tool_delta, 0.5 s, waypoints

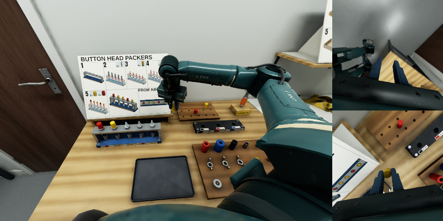R 36 341 449, 13 96 25, 91 -1 -42, 19. L -436 252 7, -1 100 0, -50 0 86, 29. Base. Head -30 39. Camera 489, 0 63 78, 100 0 0

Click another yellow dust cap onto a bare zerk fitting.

R369369445501500500491 B500500500
